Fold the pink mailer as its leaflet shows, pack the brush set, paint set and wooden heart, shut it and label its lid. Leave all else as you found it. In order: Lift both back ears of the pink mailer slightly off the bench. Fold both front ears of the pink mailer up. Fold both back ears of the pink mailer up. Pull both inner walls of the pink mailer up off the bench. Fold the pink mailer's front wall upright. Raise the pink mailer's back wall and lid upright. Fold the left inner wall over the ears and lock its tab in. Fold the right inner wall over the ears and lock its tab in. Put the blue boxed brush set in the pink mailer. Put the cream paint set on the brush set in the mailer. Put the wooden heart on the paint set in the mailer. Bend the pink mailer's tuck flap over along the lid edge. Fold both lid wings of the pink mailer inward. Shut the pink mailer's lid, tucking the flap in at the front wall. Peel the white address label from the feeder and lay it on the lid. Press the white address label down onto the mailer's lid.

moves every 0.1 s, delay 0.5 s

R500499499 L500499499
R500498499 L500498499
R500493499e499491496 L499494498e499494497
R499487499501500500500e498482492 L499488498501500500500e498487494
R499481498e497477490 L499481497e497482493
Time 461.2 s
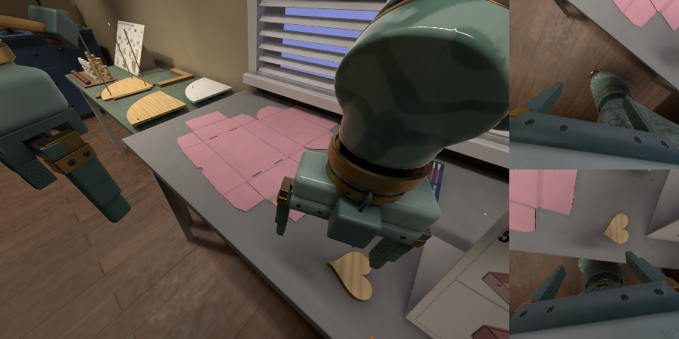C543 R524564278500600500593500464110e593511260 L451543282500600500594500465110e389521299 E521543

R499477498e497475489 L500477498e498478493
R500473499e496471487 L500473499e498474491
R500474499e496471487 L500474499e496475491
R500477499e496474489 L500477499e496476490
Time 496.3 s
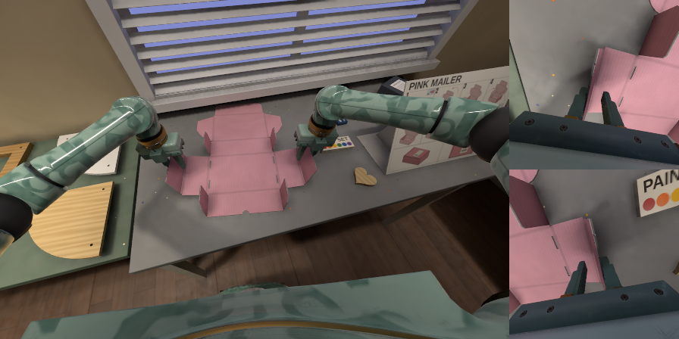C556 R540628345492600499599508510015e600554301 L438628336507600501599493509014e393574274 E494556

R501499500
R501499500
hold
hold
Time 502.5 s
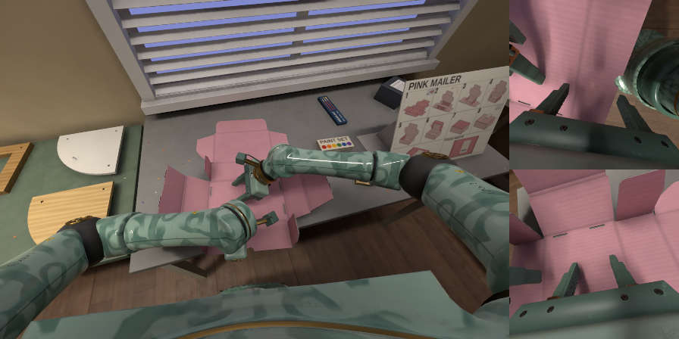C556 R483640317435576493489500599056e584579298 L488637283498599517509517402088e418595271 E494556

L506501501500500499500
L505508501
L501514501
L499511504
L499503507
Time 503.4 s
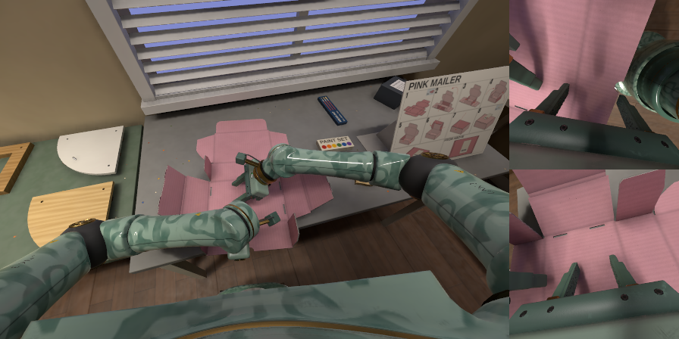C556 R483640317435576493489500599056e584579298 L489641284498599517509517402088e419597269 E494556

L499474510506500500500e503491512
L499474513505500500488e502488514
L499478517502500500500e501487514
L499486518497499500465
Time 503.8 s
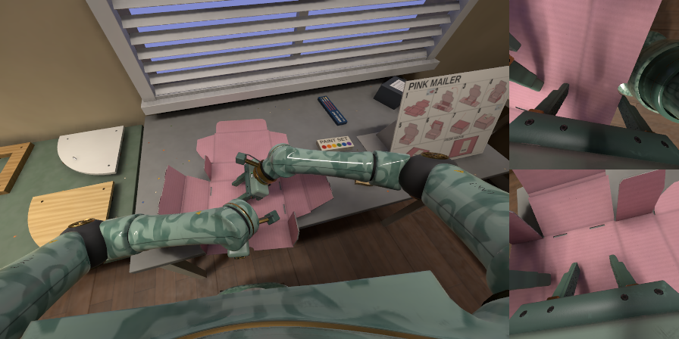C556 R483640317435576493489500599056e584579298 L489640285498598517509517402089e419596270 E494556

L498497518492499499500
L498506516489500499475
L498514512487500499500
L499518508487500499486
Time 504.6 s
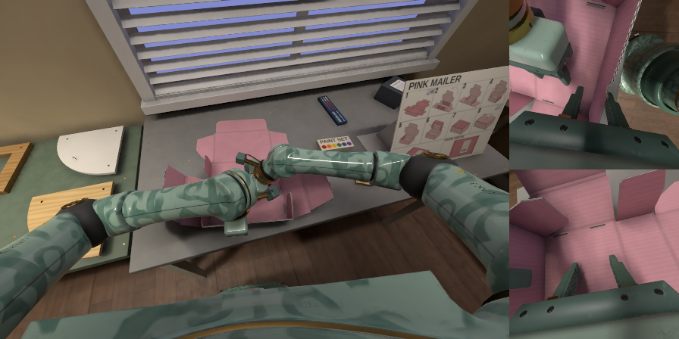C556 R483640317435576493490500599055e584579298 L488628294499599513509514401029e419589278 E494556

L499506497
L499506498499498500500
L499508498
L499510498
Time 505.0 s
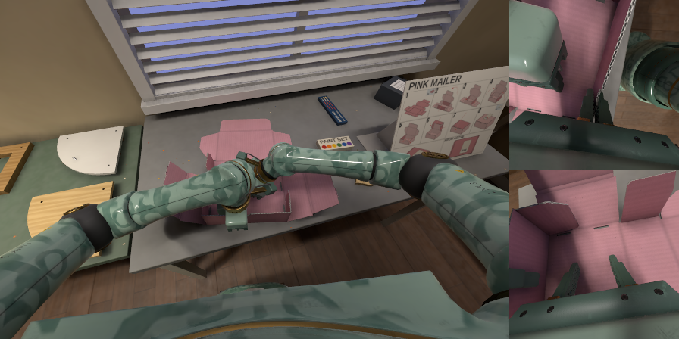C556 R483640317435575492488500599055e584579298 L489634294500600501508501400003e420592276 E494556

L499511498
hold
hold
R505488502500502494519 L499511500498500500500
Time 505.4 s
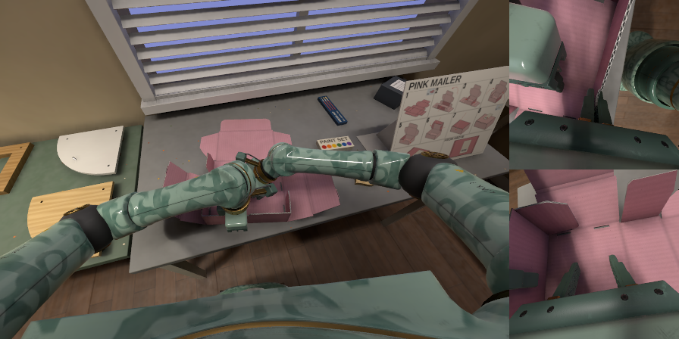C556 R483640317435576493488500599055e584579298 L489634294500600503507503400003e420592276 E494556

R510465507501502489537 L499511501498503500500e502507493
R514447513502503483500 L499509501e503506494
R520449514502503477520
R533462521502503473500 L499508500499500501500
R543471527501504473500
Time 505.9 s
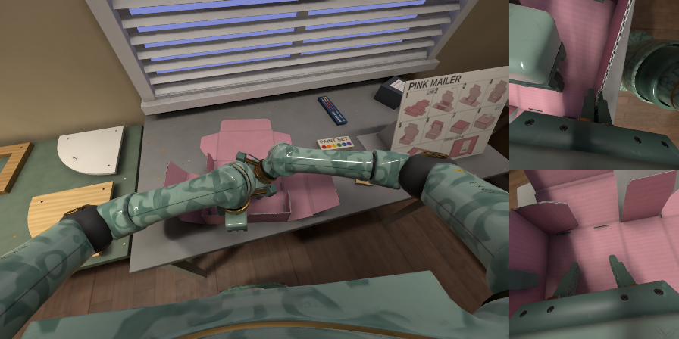C556 R483640317436577492488500599055e584579298 L489634294500600503506503400003e420592276 E494556

R554486529500504472500
R558495531501503474500
R555503531501502481500
R549513528500501489500
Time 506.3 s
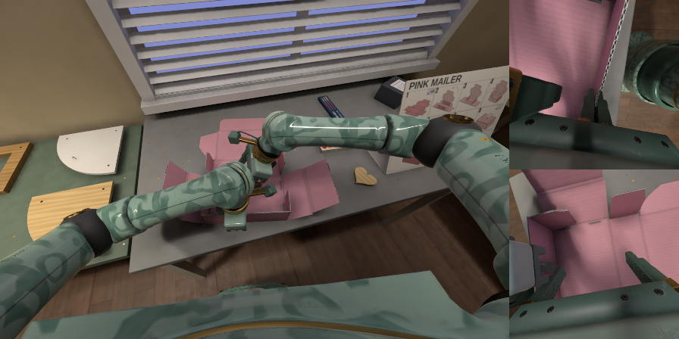C556 R491622322459591498491498600110e584563306 L489634295502600504505504400003e419593274 E494556

R533531518500501494500e506511496
R516546508
R504539502500500499500
R501524500
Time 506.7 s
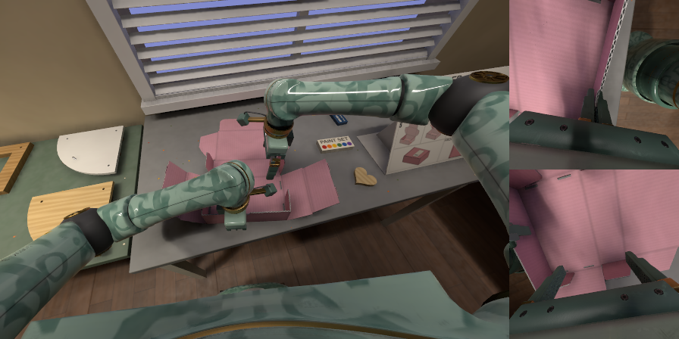C556 R512617335493600501495499600110e583547311 L489634295501600503504502400003e420593274 E494556

R500510496
R500503491
R500497491
R500494492
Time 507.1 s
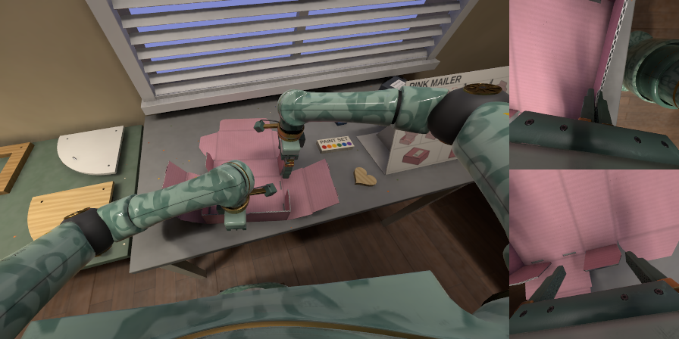C556 R524631341501600500495500600110e585551309 L489634295501600502504502400003e420593274 E494556

R500493493
R499493493
R499492492
R499491491
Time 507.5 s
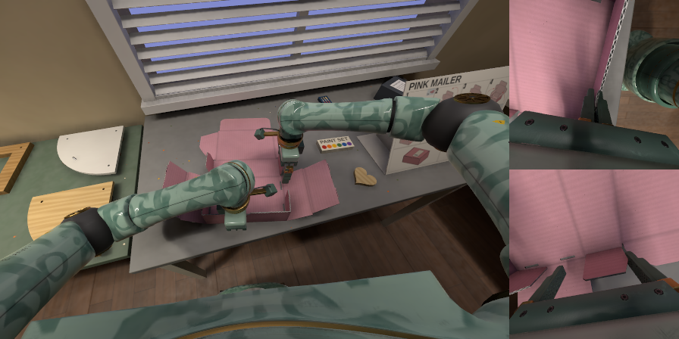C556 R524634339501600501496499600110e585555309 L489634295501600502504502400003e420593274 E494556

R499491489
R498490487
R498490484
R499490480
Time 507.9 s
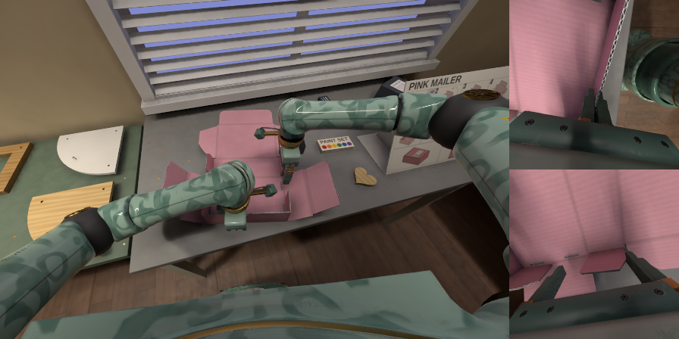C556 R524631337501600502496498600110e586553308 L489634294500600502503502400003e420593274 E494556

R500492476
R501494474498500500489
R501497475
R501500477497500500483
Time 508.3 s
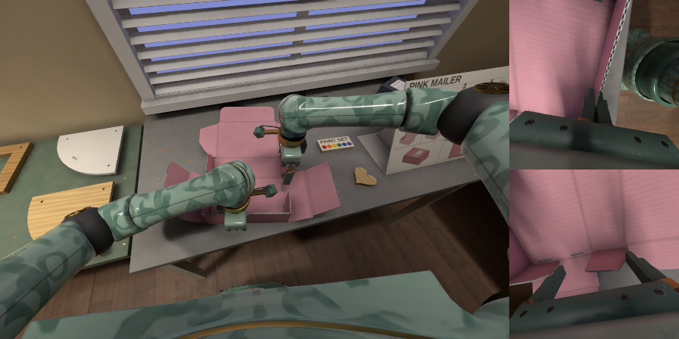C556 R523626334501600503495497600110e588550309 L489634294500600501503501400003e420593275 E494556

R500504480
R501508481497500500489
R501511483
R501512485
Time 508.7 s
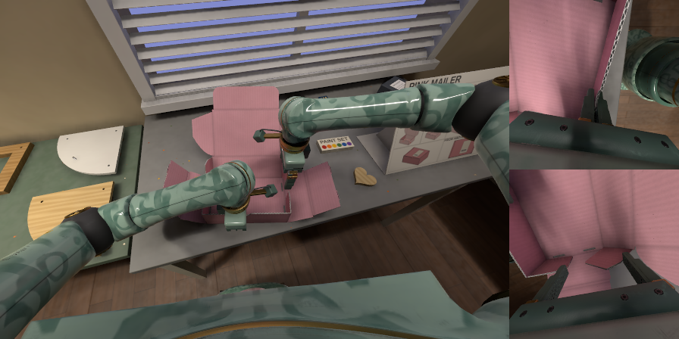C556 R523622326500600503495497600100e590547308 L489634294500600501503501400003e420593275 E494556

R501511490
R501509495498500500487
R501508496
hold
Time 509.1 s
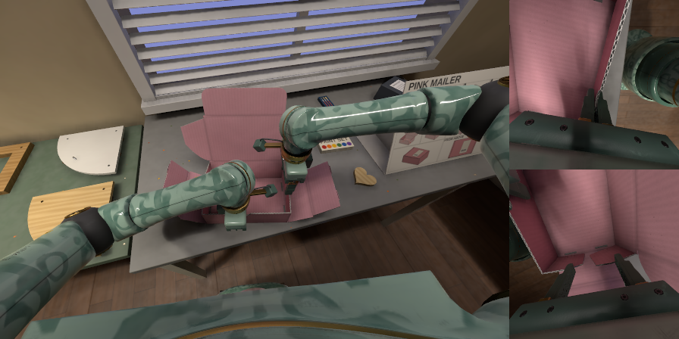C556 R523622319500600503495497600073e592547307 L489634295500600502503502400003e420593275 E494556

hold
R501508500 L500504500
R501509500 L500501500500499501530
L500500500
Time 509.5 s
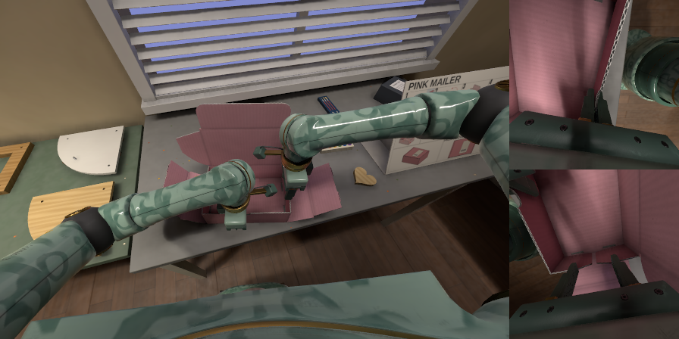C556 R523624315500600502495498600060e593548307 L489635295500600501503501400003e420593275 E494556

R501509500
L500500501
L500496501500498500500
L499476501497491497500
L496454501495482495500
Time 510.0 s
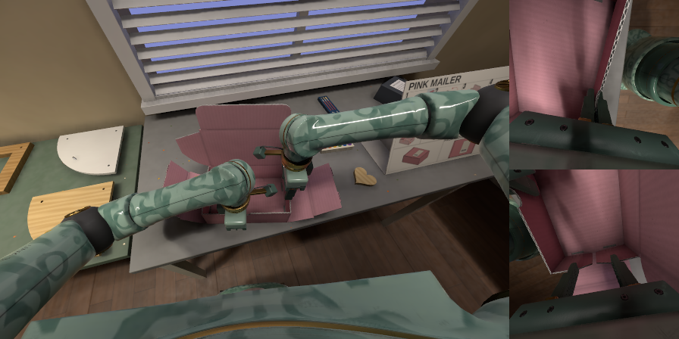C556 R523624314500600501495499600059e592548307 L489634294500600501503501400017e420592275 E494556

L485447504494478493500e473466519
L472451507493477493500e463468508
L462457510492476493500e455471497
L457461512492477493503e453472489
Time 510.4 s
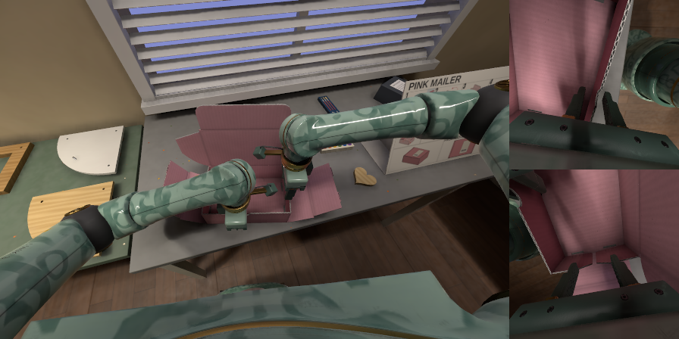C556 R523624315500600501495499600059e592548307 L489633294500600500506500400033e420592276 E494556

L455464512493477493500e453474483
L454465513493477493503e455474479
R501509500500500500500 L454465513493477493500e459473476
L454468514493477494500e462475473
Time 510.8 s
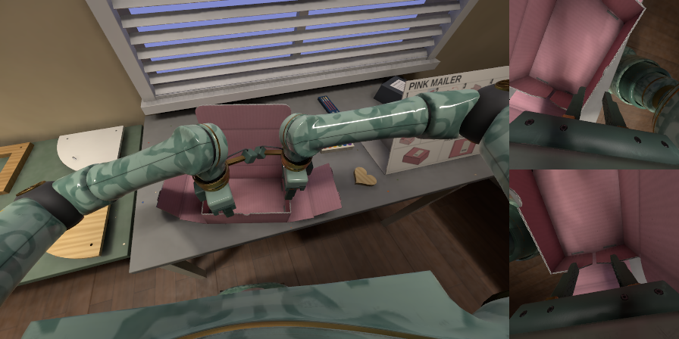C556 R523624314500600501495499600059e592548307 L481612296511599494536491407033e410579282 E494556

L452480514493477494500e467483468
L451497515493477493503e472493464
L455519514493477493500e479505463
L463538512493478494500e487514465
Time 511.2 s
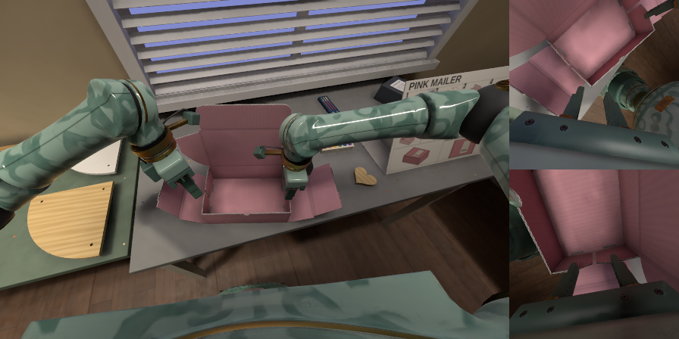C556 R523624314500600501495499600059e592548307 L462597301524597490563477426037e390568275 E494556

L469548511493478494500
L472551510494477494503
L473552510494477494500
L477551510494478494500
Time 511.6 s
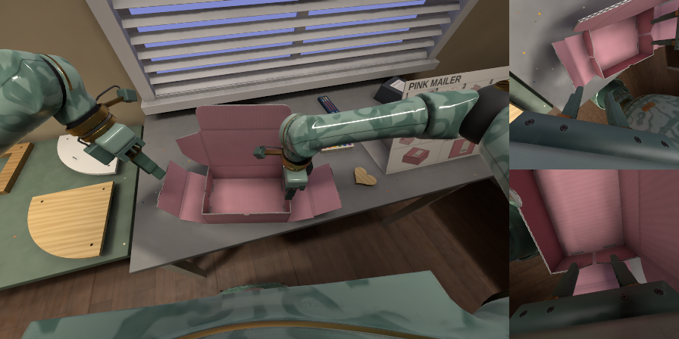C556 R523624315500600501495499600059e592548307 L442592307537593491581463453040e376561262 E494556

L500545507497486496500
L523538503
L527524501
L516512501500500501500
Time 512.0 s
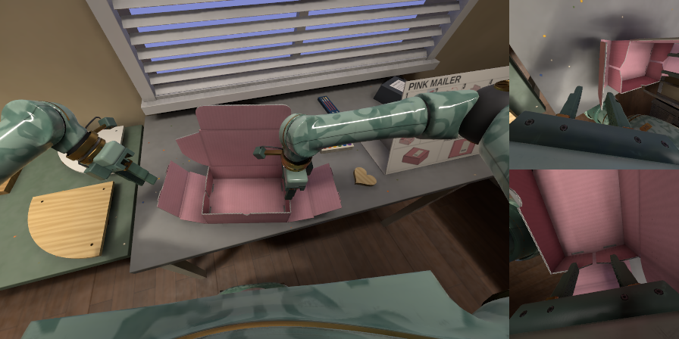C556 R523624315500600501495499600059e592548307 L429611311548588496587452485043e372567249 E494556

L506504501
hold
hold
hold
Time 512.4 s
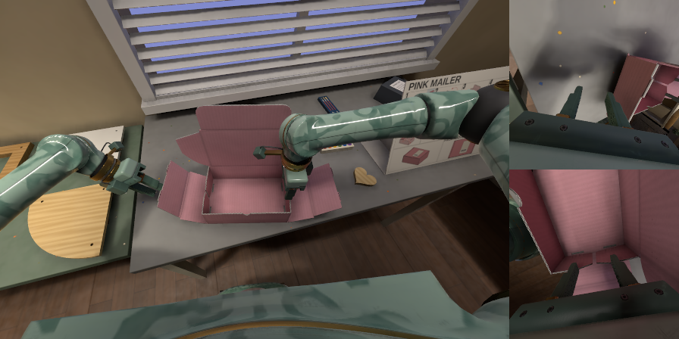C556 R523624315500600501495499600059e592548307 L430629313552585500585448501043e375575245 E494556

hold
hold
L501501500
hold
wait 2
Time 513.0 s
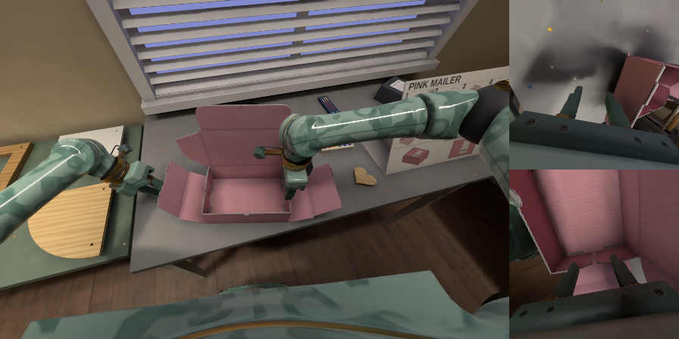C556 R523624315500600501495499600059e592548307 L433630313552586501586448501043e377577246 E494556

L515496501500500498508
L530489501499499497514
L537480501499499495500
L536474501500500494507e507505510
L535477501500500492500
L534483502500500491500
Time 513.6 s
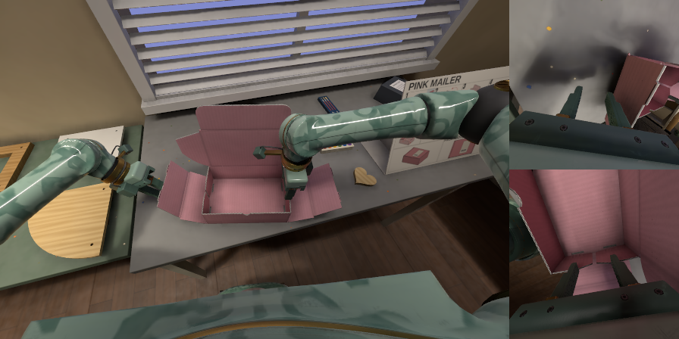C556 R523624315500600501495499600059e592548307 L433630313552585501585448501043e377577246 E494556

L532493502500500491500
L529502501500500492500
L525508501500500494500
L522512501501500498494
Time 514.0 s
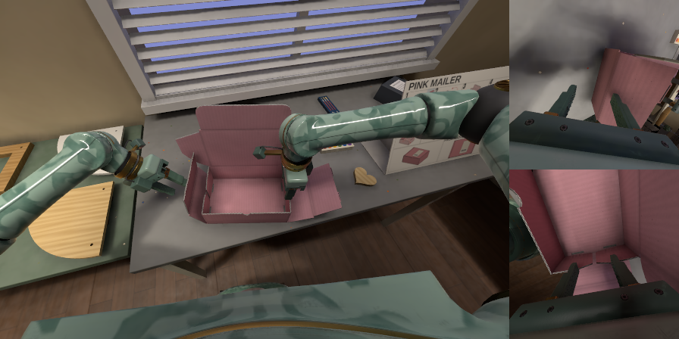C556 R523624315500600501495499600059e592548307 L448622313558581501581442502064e379579250 E494556

L517515502504497505500
L512517503507494513494
L507518505511492522500
L502518507515491528495e514509507
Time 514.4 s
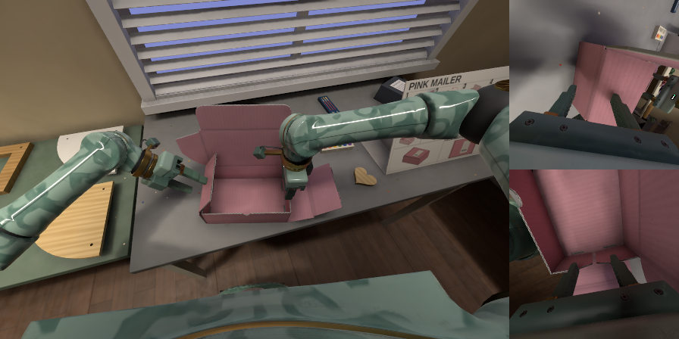C556 R523624314500600501495499600059e592548307 L461620313567574501574433502064e384583253 E494556

L500517508518491531500e520514508
L498515509520492531494
L497512509521494529500
L497510509519496524490
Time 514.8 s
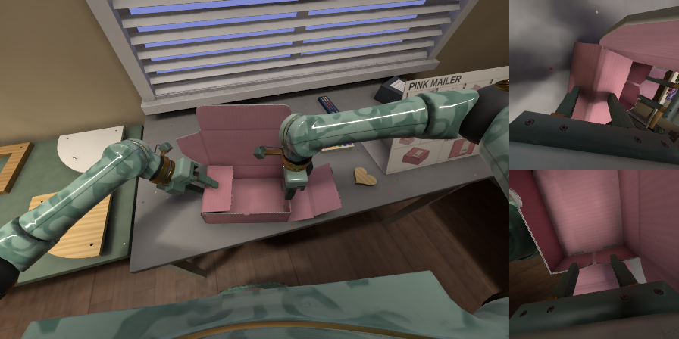C556 R523624315500600501495499600059e592548307 L467625314559580510580441502052e388587254 E494556

L496510506514498517492
R501509499 L496510504508499509490
L494507503504500504500
L495504501501501501497
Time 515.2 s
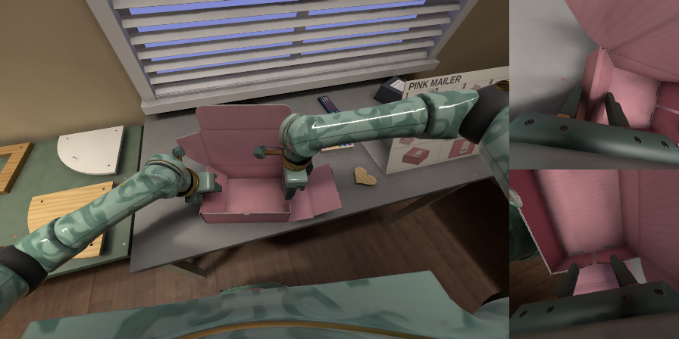C556 R523624315500600501495499600059e592548307 L467631317519590538598479501041e396592257 E494556

L495505501500500500500
L497508501
L498510500
L498511500
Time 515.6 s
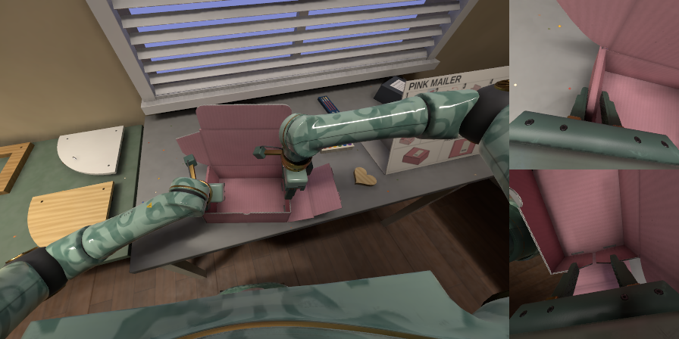C556 R523624315500600501496499600058e592548307 L466634319499584554600500503023e402597257 E494556

hold
L498509501
hold
hold
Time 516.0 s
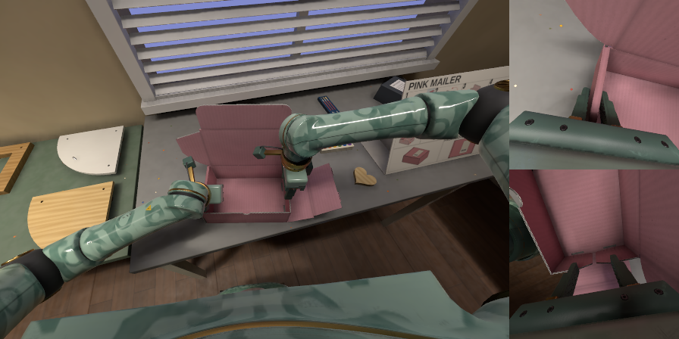C556 R523624315500600501496499600059e592548307 L464636319499584555600500503020e401597256 E494556

L498504501
L497500501
L497499502
L497500502502500501488
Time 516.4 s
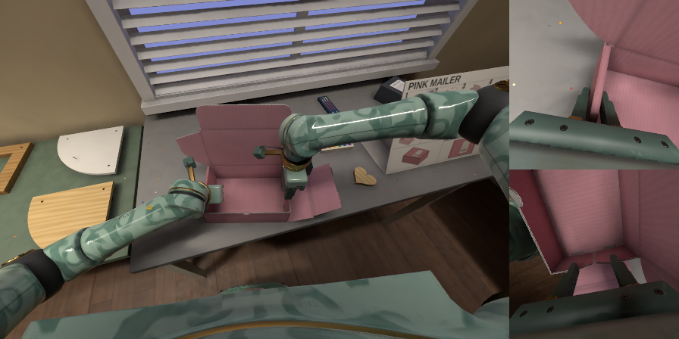C556 R523624315500600501496499600059e592548307 L464637319499585553600499503020e401597256 E494556

hold
hold
L499502501
L499503501501500500497
L499507501501500500500
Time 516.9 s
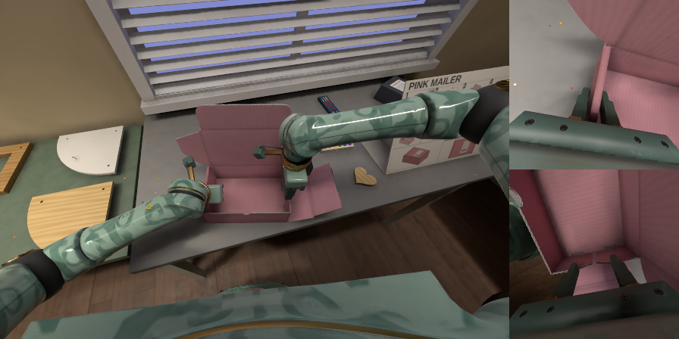C556 R523624315500600501496499600058e592548307 L464636319499585553600500503021e401597256 E494556

L499511501
L499514501
L499516501
L499516501500500500506
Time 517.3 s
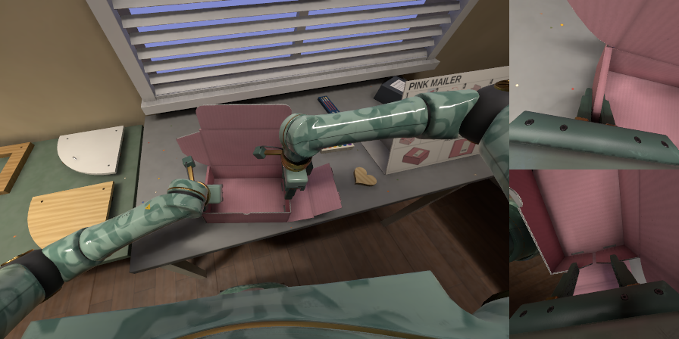C556 R523624315500600501496499600058e592548307 L464636319499584554600500502009e401597256 E494556

hold
hold
hold
hold
